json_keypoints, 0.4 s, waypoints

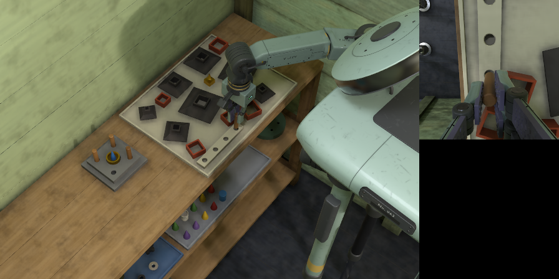R 559 -34 831, 1 0 -100, 100 10 1, 12. Base. Camera -179 793 2247, 42 -41 -81, -70 -71 -1
{"arm": {"points": [558.8, -34.7, 951.1, 543.7, -35.9, 831.0, 575.2, -32.8, 831.2]}, "base": [0.0, 0.0, 0.000]}

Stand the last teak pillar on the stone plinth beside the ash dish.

{"arm": {"points": [575.3, 9.8, 982.0, 565.8, 9.1, 862.0, 585.7, 11.1, 862.1]}, "base": [0.0, -0.2, 0.000]}
